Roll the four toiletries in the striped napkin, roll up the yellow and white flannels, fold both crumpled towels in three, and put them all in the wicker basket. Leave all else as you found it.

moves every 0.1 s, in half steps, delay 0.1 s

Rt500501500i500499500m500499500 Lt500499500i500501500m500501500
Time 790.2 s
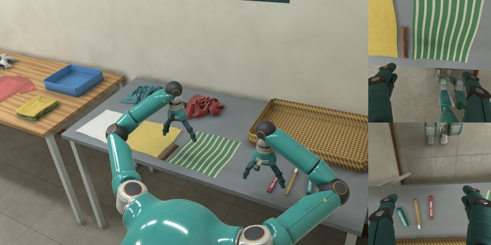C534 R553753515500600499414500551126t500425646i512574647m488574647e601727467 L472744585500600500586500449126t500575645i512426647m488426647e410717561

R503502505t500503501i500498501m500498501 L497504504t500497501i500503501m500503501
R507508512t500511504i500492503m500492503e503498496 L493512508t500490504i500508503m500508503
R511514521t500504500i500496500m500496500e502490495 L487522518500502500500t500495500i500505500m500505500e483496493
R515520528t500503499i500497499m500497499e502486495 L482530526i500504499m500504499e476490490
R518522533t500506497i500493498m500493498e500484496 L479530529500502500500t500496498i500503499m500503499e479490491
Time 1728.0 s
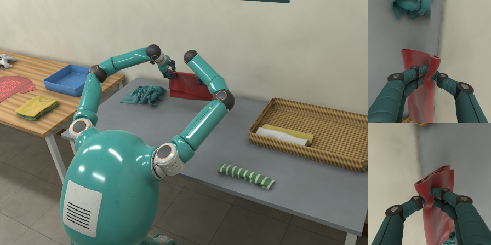C534 R511724674531579553460561432003t500489644i512509644m488510644e523699577 L466724700530579553540439568003t500510644i512492644m488490645e376696662

B501487500
B502484500
B502482500
B503480500
B503478500
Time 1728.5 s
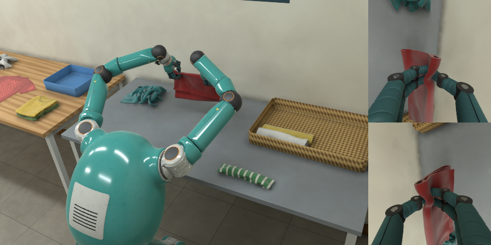C534 R519724671531579553460561432003t500489644i512509644m488510644e531699573 L474724696530579553540439568003t500510644i512492644m488490645e384696658

B503476500
B503474501
B503472501
B503470500
B503468500
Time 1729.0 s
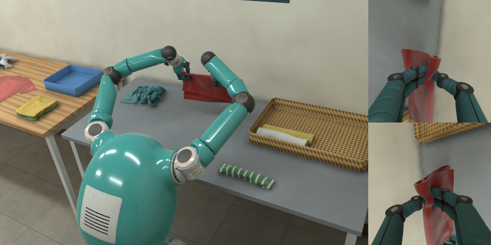C534 R532724665531579553460561432003t500489644i512509644m488510644e545699568 L487724690530579553540439568003t500510644i512492644m488490645e397696652

B504466500
B504465500
B504464500
B504463500
B504462500
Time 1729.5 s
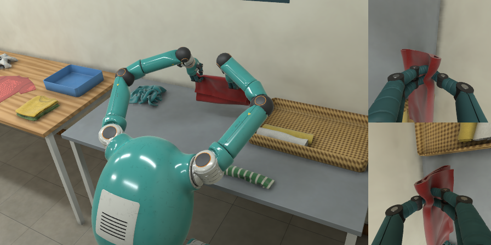C534 R550724657531579553460561432003t500489644i512509644m488510644e562699560 L505724682530579553540439568003t500510644i512492644m488490645e415696644

B505461501
B505461501
B505461500
B504460500
B504459500
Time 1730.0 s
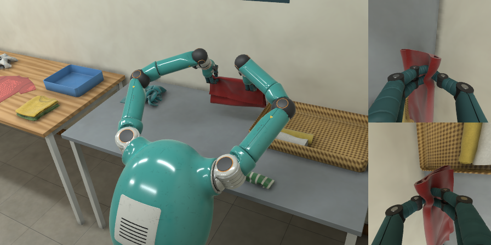C534 R569724649531579553460561432003t500489644i512509644m488510644e582699551 L524724674530579553540439569003t500510644i512492644m488490645e434696636

B504459500
B505460500
B505460501
B505460501
B504461500
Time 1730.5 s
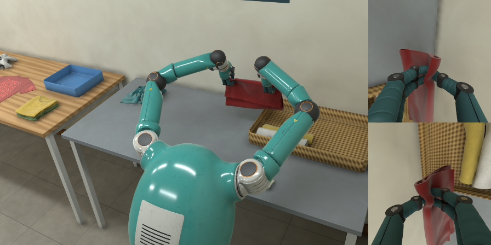C534 R589724640531579553461561432003t500489644i512509644m488510644e602699543 L544724665530579553539439569003t500510644i512492644m488490645e454696627

B504462500
B504463500
B504464500
B504465500
B504466500
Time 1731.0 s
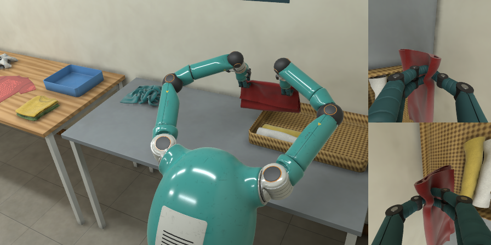C534 R607724632531579553460561432003t500489644i512509644m488510644e620699534 L562724657530579553540439569003t500510644i512492644m488490645e472696619

B504468500
B504469501
B503471501
B503473500
B503475500
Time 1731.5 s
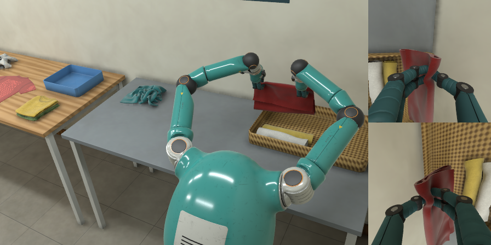C534 R622724625531579553461561432003t500489644i512509644m488510644e635699528 L577724650530579553539439569003t500510644i512492644m488490645e487696612

B503477500
B502479500
B502482500
B502484500
B502486500
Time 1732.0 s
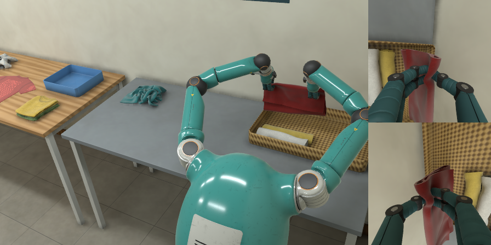C534 R632724621531579553461562432003t500489644i512509644m488510644e645699524 L587723646530579553539439569003t500510644i512492644m488490645e497696608

B501489500
B501491500
B501493500
hold
hold
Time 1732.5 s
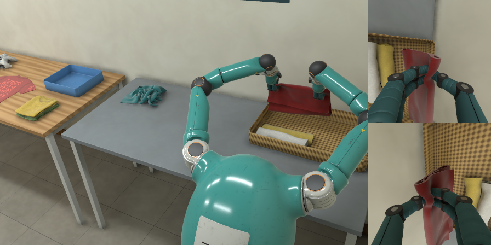C534 R637724619531579553461561432003t500489644i512509644m488510644e649699522 L592724644530579553539439569003t500510644i512492644m488490645e501696606

hold
hold
hold
hold
hold
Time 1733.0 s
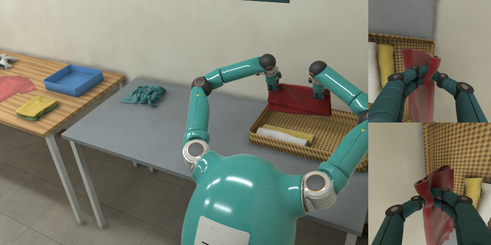C534 R636724619531579553461561432003t500489644i512509644m488510644e649699522 L591724644530579553539439569003t500510644i512492644m488490645e501696606

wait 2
R499510498498500501500 L500510500498500501500
R497522499495500503500 L497522499495502503500
R496536497493502504500 L497536499493502504500
R495544498491502505500 L496544500491502505500m500515493
R496548497489502506500 L496548497491502505500
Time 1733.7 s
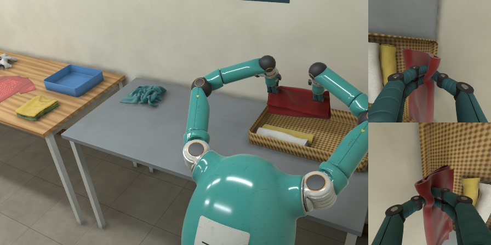C534 R635730619529582550459558430003t500489644i512509644m488510644e649701523 L591729644529582550541442571003t500510644i512492644m488490645e501699607

R496546497489502506500 L497546499491502505500
R497542499491502505500 L498542501491502505500
R499538503494500506500 L501538502493502504500
R502536504496500505500 L502536504493500504500
R502534504495500503500 L502536504493500504500
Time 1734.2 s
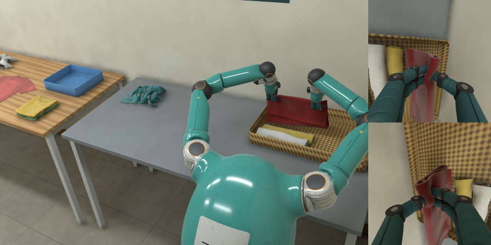C534 R635742618525587543455550426003t500489644i512509644m488510644e650706526 L590741644526586543545450574003t500510644i512492644m488490645e502704609

R505532509495500503500 L507534508495500503500
R509532513496500502500 L509530513496500502500
R512530518498500501500e496512509 L510530519
R511528521498500501500e492510514 L511528521
R511526521e492510514 L511526521498500501500
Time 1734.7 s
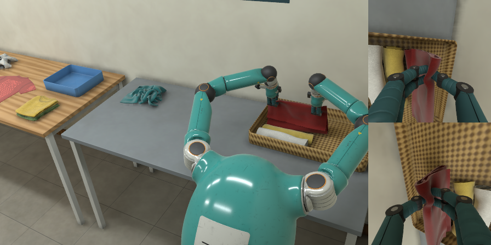C534 R637750622524589540454546424003t500490644i512510644m488510644e649710529 L592750647524589540546454576003t500510644i512491644m488490645e505708610

R514526522t500521489 L511526521
R514526522 L513526520
R514526522 L514526522
R514526522 L512526523502500499500
R514526522i500486494m500485494 L512526523
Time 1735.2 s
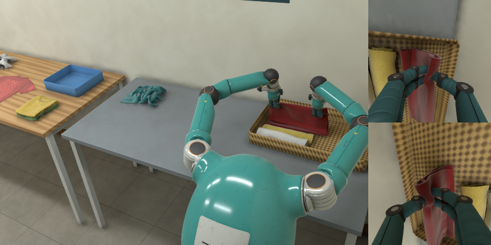C534 R640757628523589539454546424003t500490644i512510644m488510644e646714533 L596757653523589539546455576003t500510644i512491644m488490645e510712610

R514526522502500499500 L512526523502500499500
R512526523 L513526520502500499500
R514526522502500499500 L513526520
R511524521 L512524523502500499500
R510524519502500499500 L511524521
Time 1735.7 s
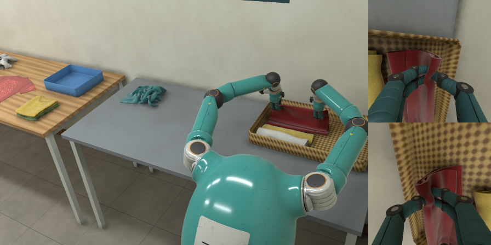C534 R644765633524589540454546424003t500490644i512510644m488510644e644719536 L599764659524589540546454576003t500510644i512491644m488490645e515717610

R512524518t500521488 L510522519502500499500
R510522518502500499500 L510522515
R509520516 L509522516502500499500
R509520516502500499500 L508522514502500499500
R510522515 L508522514502500499500
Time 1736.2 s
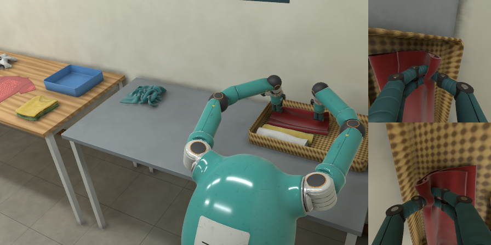C534 R646771638524588541455547424003t500490644i512510644m488510644e641723540 L602770664525588541545452575003t500510644i512491644m488490645e519721609

R509522513502500499500 L510520515502500499500
R508520514 L509520513
R508518511 L507520512
R505516509502502499500 L505516509
R504512507 L503512505
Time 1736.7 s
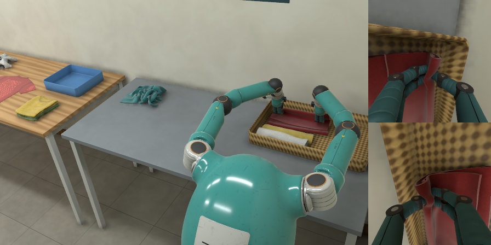C534 R649776642524588541455548425003t500490644i512510644m488510644e638726542 L604776667525588541545452575003t500510644i512491644m488490645e523725608

R503510505 L502508504
hold
L501502502
hold
hold
